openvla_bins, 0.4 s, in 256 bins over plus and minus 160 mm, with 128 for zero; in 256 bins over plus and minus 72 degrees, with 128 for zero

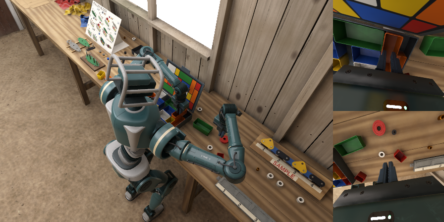R 299 129 1318, 0 64 77, 69 56 -47, 4. L 84 6 1565, -1 64 77, 67 57 -47, 13. Base. Camera 1274, 1 -64 -77

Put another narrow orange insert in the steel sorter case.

128 128 128 128 128 128 16 128 139 141 128 128 128 39 128 128 128
